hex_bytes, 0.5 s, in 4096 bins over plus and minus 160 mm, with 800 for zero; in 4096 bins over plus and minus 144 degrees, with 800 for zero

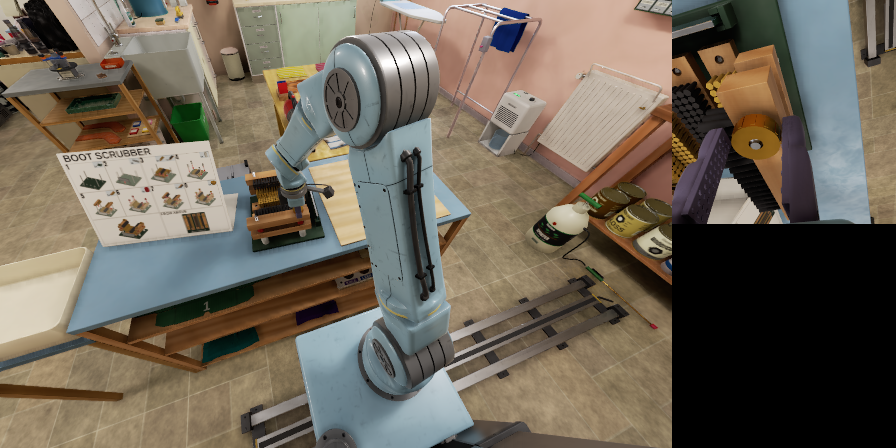R -110 520 454, 0 100 0, 22 0 -98, 39. Base. Head -19 52. Camera 665, 0 78 62, 100 0 0

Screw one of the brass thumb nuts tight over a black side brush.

8B079F80180280351F74B800800800800800
